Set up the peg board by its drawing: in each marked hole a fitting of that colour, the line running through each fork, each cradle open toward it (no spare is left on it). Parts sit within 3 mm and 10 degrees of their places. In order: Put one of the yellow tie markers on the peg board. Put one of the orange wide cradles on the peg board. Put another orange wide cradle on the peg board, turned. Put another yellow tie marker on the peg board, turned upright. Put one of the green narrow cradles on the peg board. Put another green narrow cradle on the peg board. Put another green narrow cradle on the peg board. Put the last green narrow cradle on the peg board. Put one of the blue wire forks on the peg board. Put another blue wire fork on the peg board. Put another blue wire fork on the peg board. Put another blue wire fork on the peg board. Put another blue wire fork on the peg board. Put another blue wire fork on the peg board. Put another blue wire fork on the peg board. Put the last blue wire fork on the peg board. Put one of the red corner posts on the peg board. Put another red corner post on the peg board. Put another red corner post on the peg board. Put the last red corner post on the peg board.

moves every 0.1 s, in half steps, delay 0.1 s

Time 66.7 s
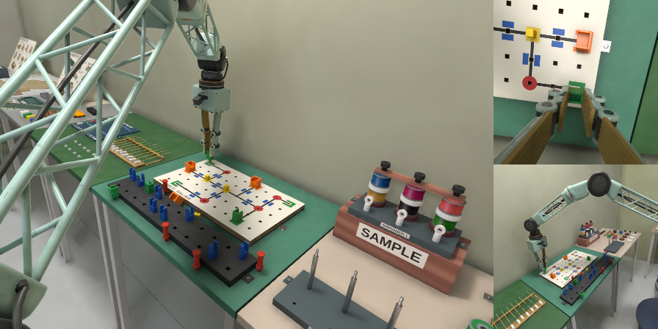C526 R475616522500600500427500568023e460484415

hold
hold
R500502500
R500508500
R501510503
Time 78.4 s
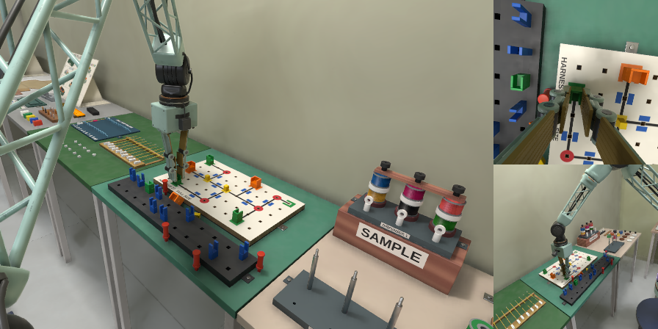C526 R451621478500600500569500573019e447454394

R500500500500500500509
hold
hold
hold
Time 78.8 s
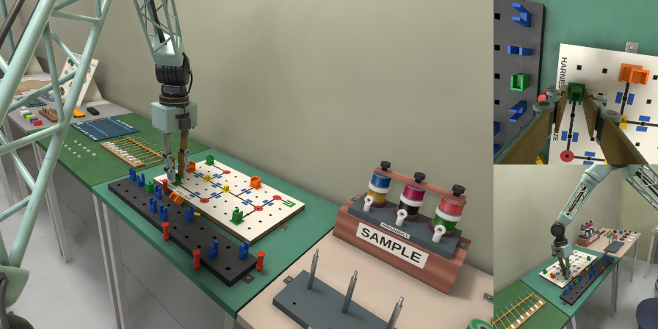C526 R451621478500600500569500573028e447454394

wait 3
R500486500
R498470499
R497454497
R491454492
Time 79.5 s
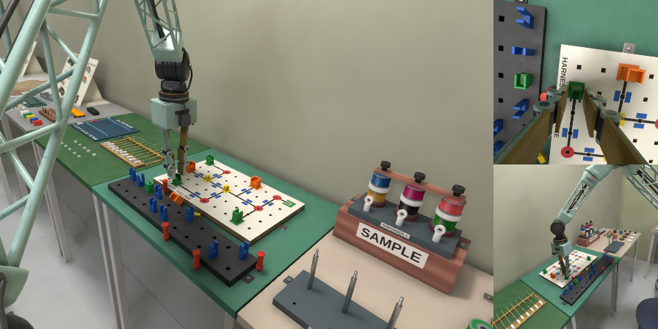C526 R451617478500600500569500573028e447452393

R471468477
R448486458500498500500
R431500442
R425500437
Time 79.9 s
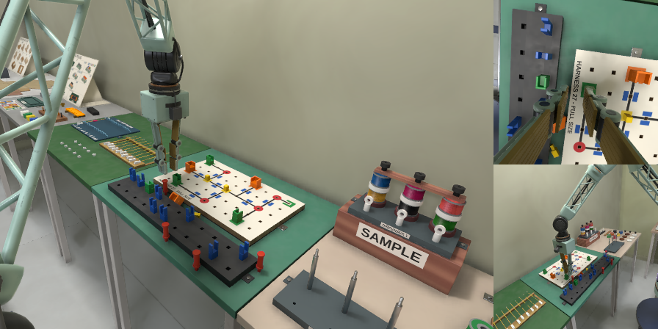C526 R443612472500600501568499573028e443447387

R439502450
R460502465
R481502483
hold
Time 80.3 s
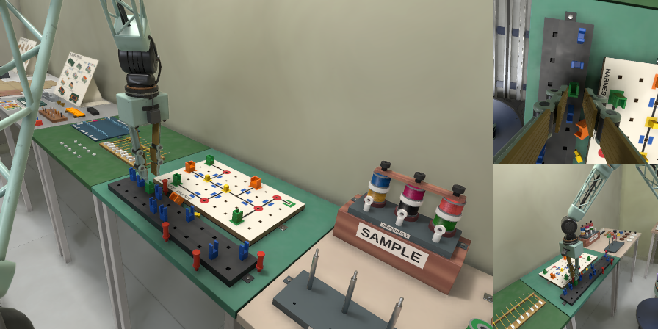C526 R432612462501600501568498573028e436441381

hold
hold
R502512501
R502526501
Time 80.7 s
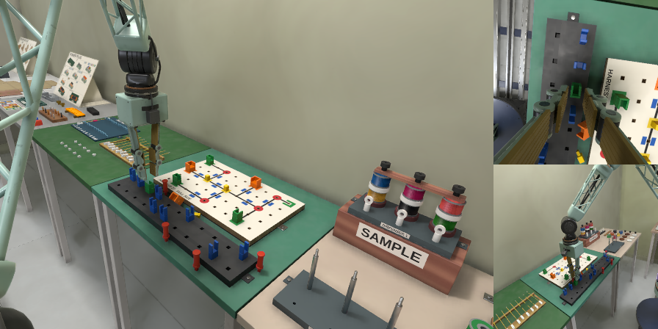C526 R432612462500600500568500573028e436442381

R500538500
R500540500
R500530500
R500518500
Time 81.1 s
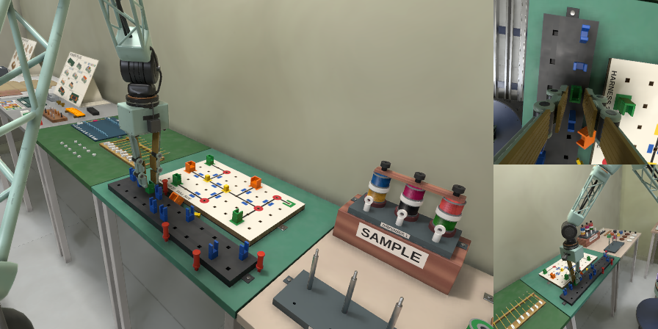C526 R432620463500600500568500573028e436445385

R498506499
R500504500
hold
hold
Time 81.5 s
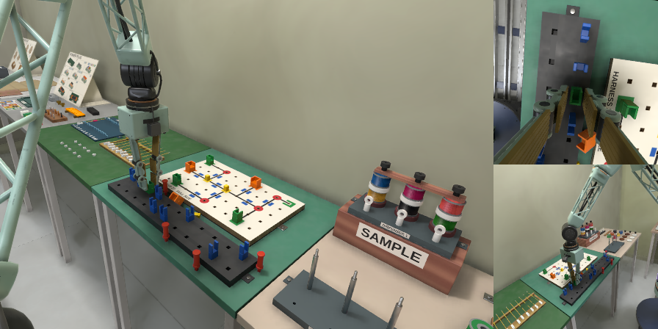C526 R432621462500600500568500573028e436446386

R500500500500500500481
hold
hold
hold
hold
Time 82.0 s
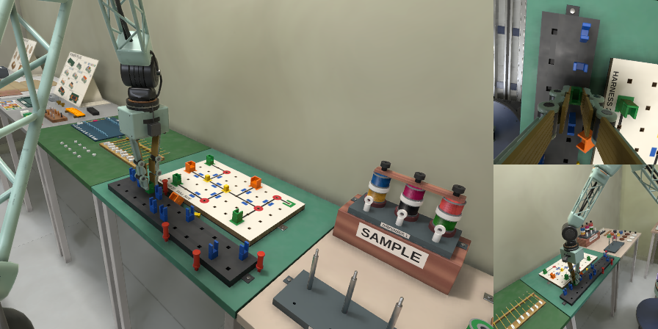C526 R432621462500600500568500573019e436446386

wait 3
R500484500
R503464499
R516436498
R533422499
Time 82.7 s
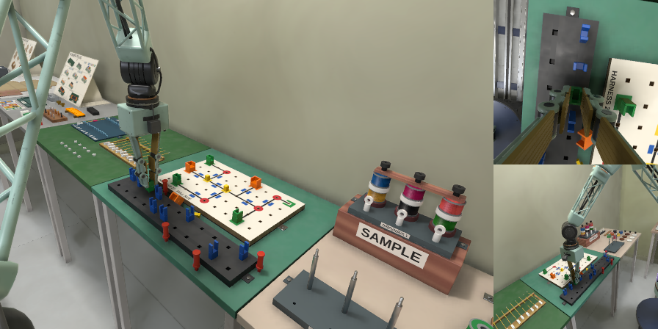C526 R432616462500600500568499573019e437443382

R564430497
R591456496
R609482495
R613494495
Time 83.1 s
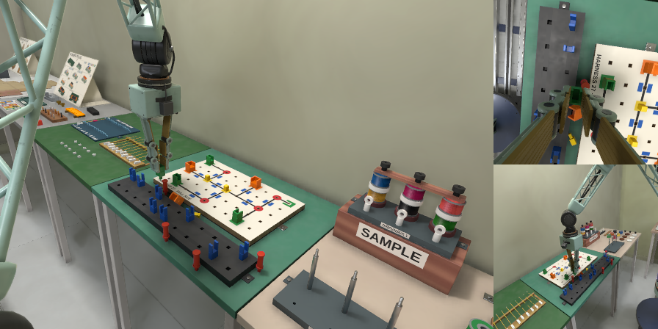C526 R447604462499600500568500573019e447437376

R613500494
R614502493
R614500493
R614502493
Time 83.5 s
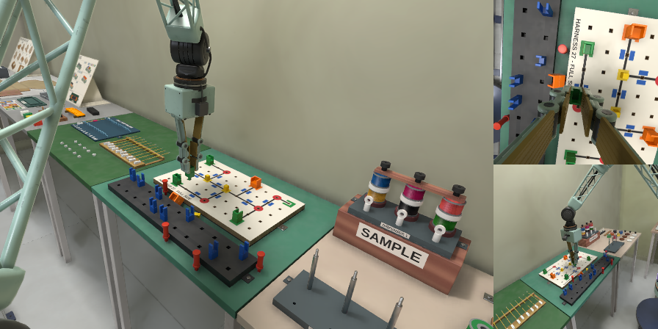C526 R468604461498600500568501573019e456438376

R614502493
R616502493
R616500493
R615502495
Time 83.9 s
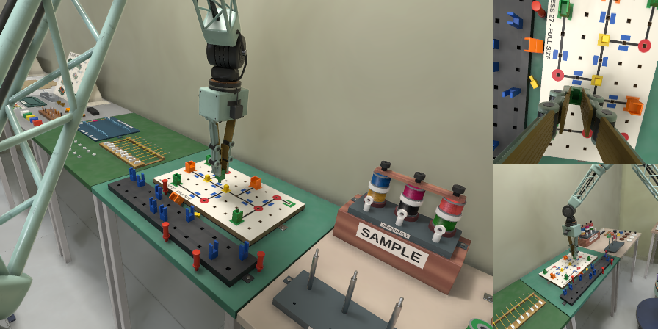C526 R495604459498600500568501573019e473440375

R613502495
R614502493
R614500493
R613504495
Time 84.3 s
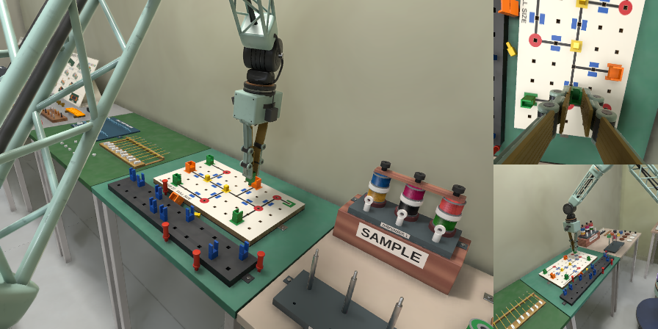C526 R516604458498600500568501573019e482443375

R611514496
R602526496
R578546497
R549558497
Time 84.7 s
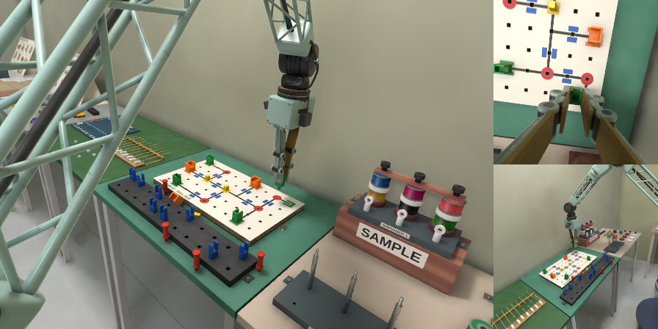C526 R541607456498600500568502573019e498451376

R522552499
R506534501
R499516502
hold
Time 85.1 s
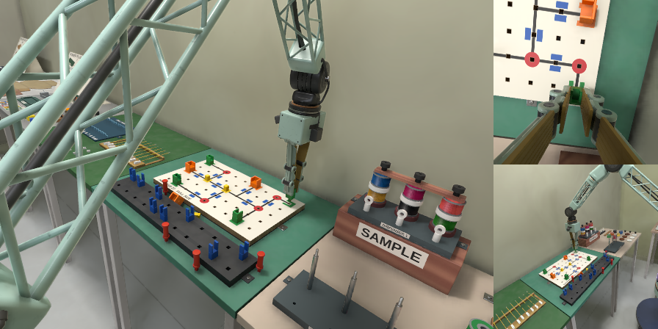C526 R545616456499600500568500573019e501454379

R498500499
hold
hold
hold
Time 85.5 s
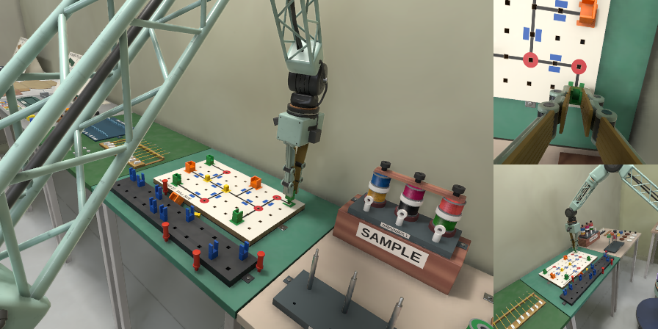C526 R545617456500600500568500573019e501454379

R500502500
R500508500
R500512500
R500512500
R500510500
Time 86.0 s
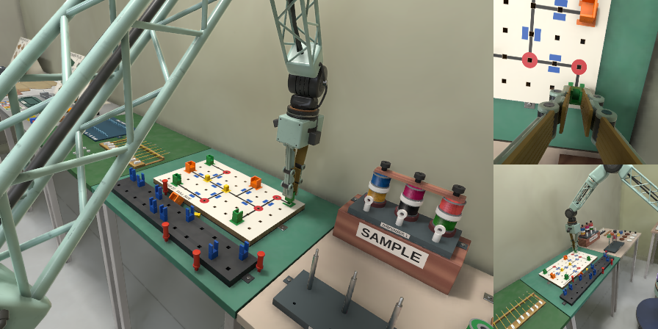C526 R545618456500600500568500573019e501455379

R500512500
R500516500
R500516500
R500518500
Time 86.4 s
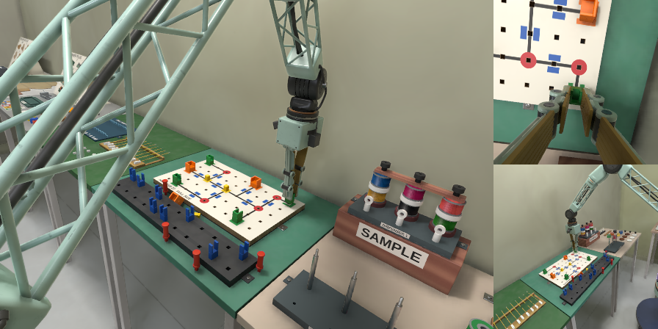C526 R545620456500600500568500573019e501456380

R500520500
hold
R500506500
R500500500
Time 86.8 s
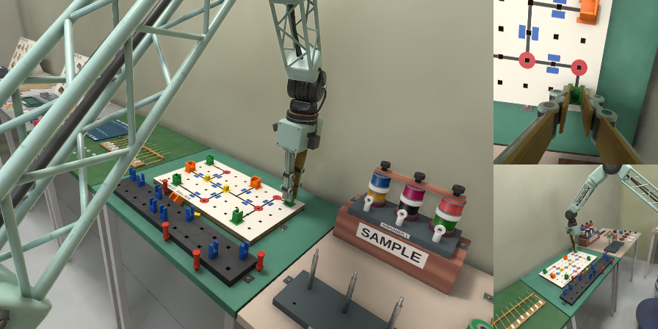C526 R545621456500600500568500573019e502457381

hold
hold
R500500500500500500515
hold
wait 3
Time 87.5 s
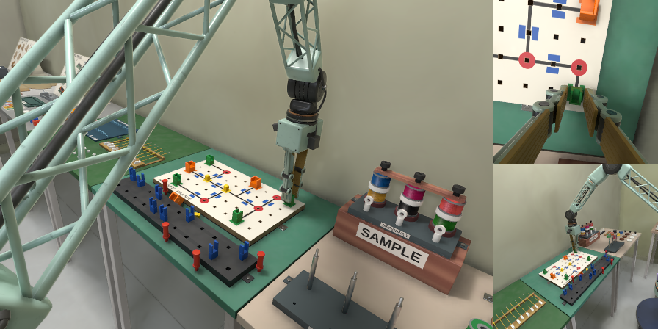C526 R545621456500600500568500573034e502457381

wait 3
R500486500
R500470500
R500454500
R499452497
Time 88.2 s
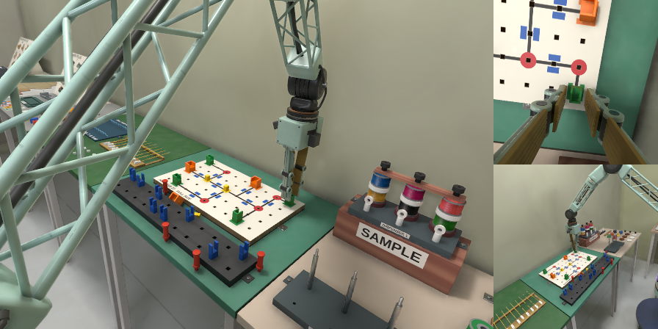C526 R545617456500600500568500573034e500454379

R493466486
R484486471
R468500447
R456498425
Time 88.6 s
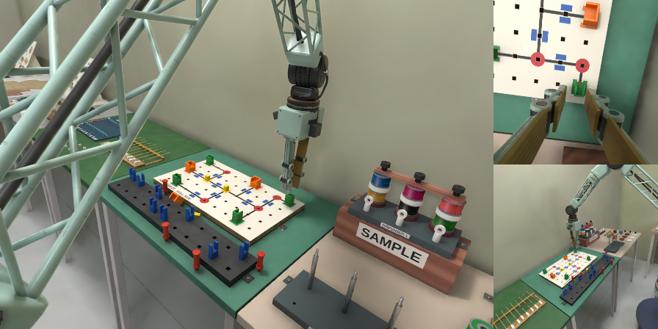C526 R544612453500600500568500573034e499450375

R449498411
R446498407
R445500405
R445498405
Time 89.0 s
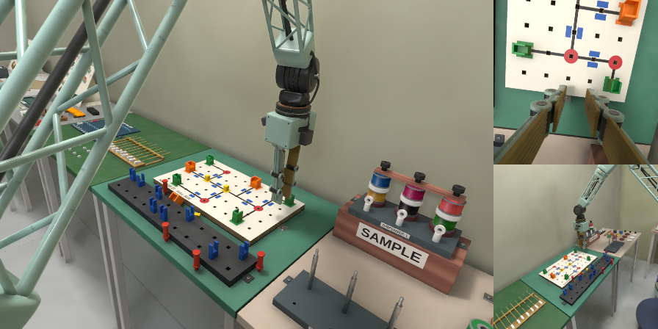C526 R534612436501600501568498573034e493440366

R447500405
R445500405
R445500405
R445500405
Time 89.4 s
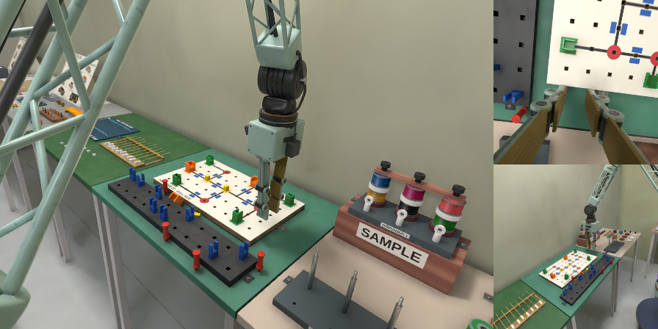C526 R522612416501600502568498573034e487431355

R448500408
R451500416
R464502437
R476510459
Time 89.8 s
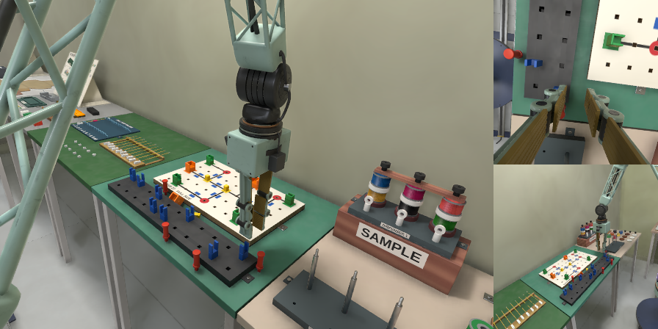C526 R510611395501600502568498573034e481423344

R491524481
R496534494
R500534500
R500526500
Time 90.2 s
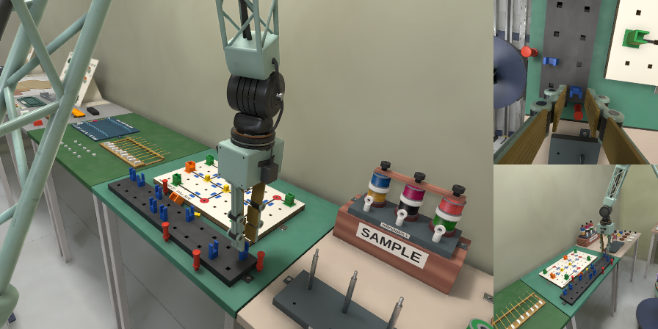C526 R508617391500600501568499573034e483426348

R500512500
hold
hold
hold
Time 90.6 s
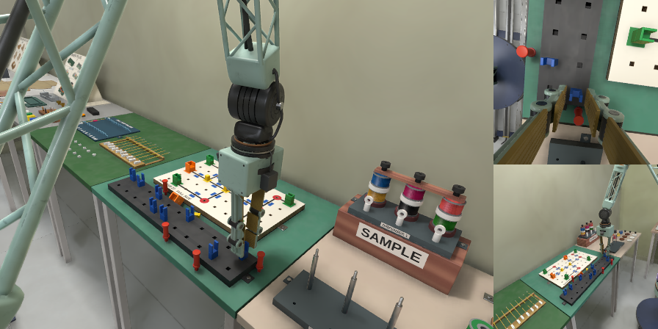C526 R508619391500600500568500573034e484427349

R500500500500500500477
hold
hold
hold
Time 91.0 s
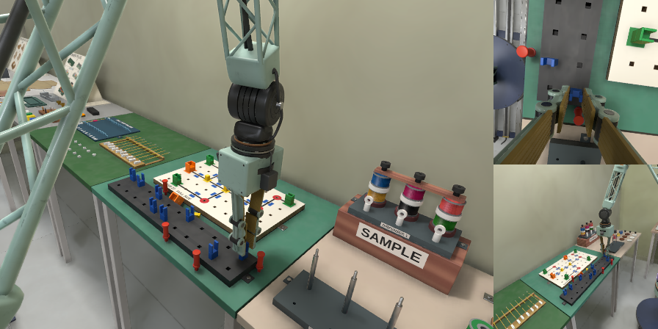C526 R508619391500600500568500573021e484427349

hold
hold
R500484500
R501466503
R500438515
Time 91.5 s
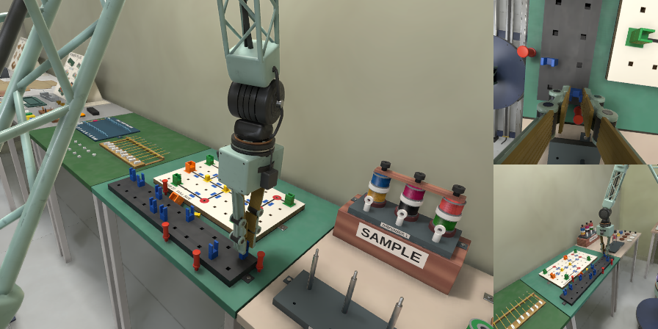C526 R508616392500600500568500573021e482425347

R501422533
R504430563
R505454589
R506482607
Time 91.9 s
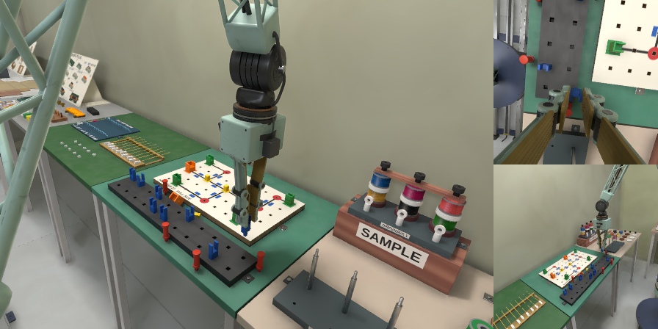C526 R509603401501600500568500573021e477421341

R504494611
R505504613
R504502611
R506502612
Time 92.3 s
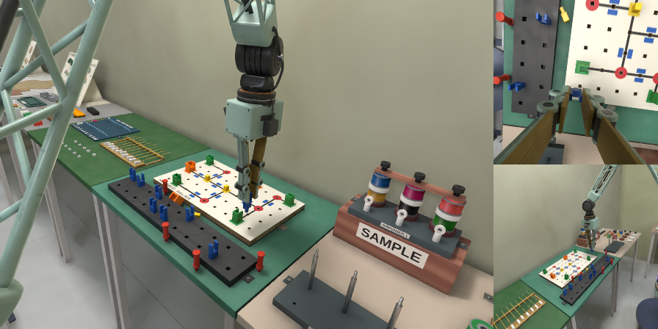C526 R510601426500600498568502573021e477429356

R506504612
R505516609
R504528602
R503548578
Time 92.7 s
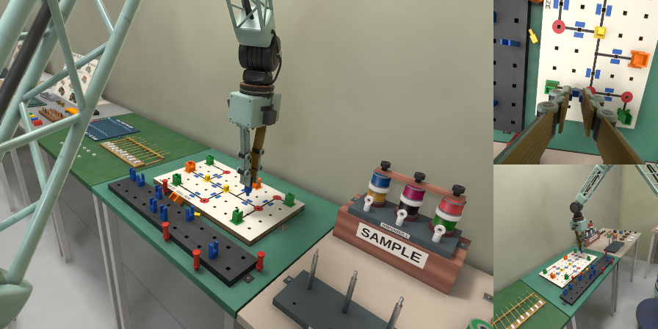C526 R511603446500600498568502573021e479436366

R502558551
R500554524
R501536509
R500516500
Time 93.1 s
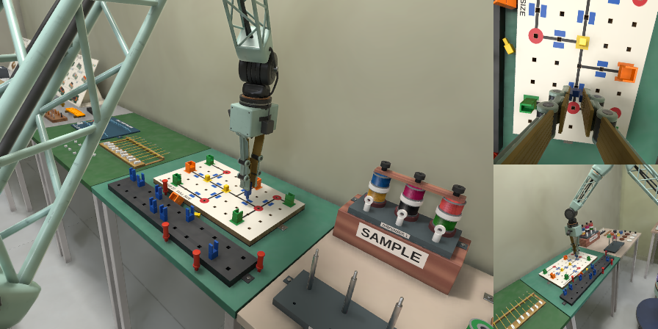C526 R511614455500600499568501573021e481445378

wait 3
R500502500
hold
hold
R499502497
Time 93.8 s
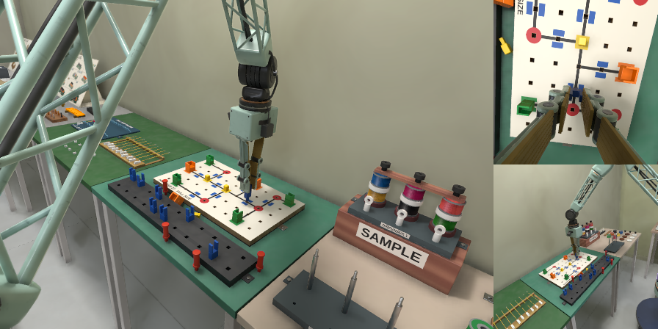C526 R511614455500600500568500573021e481445378

hold
hold
hold
R500502500
R500506500
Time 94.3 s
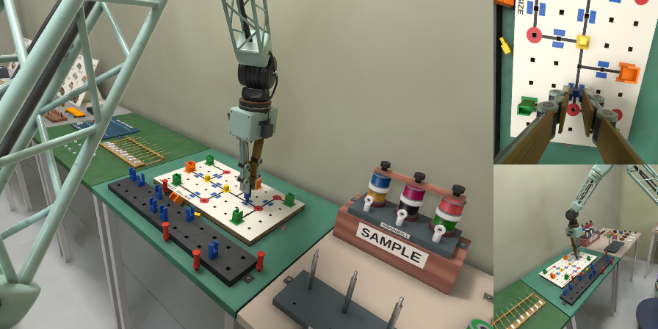C526 R511615455500600500568500573021e481445378

R500510500
R500512500
R500512500
R500512500
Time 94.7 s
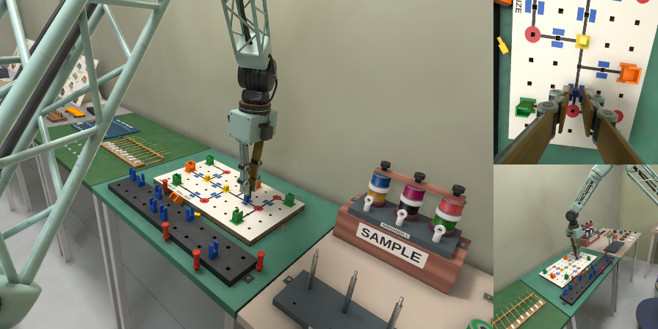C526 R511616455500600500568500573021e481446379

R500516500
R500516500
R500518500
R500518500
